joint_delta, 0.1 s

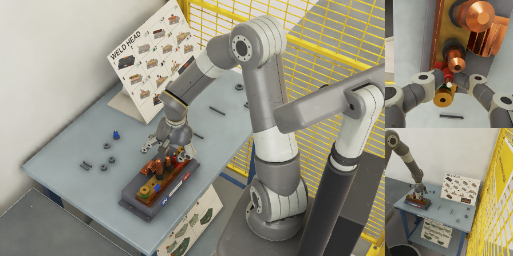R joints 46 24 25 129 -29 32 -12, 447 -165 113, 5 -2 -100, 100 -2 5, 8, tips 0 -17 175, 30 98 176, 0 14 177, -30 103 173. Torso joints 831. Camera -69 748 1446, 29 -59 -75, -89 -45 0

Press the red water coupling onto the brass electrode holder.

R492512491500494487511492t500521491i500500500m500466481r500506496
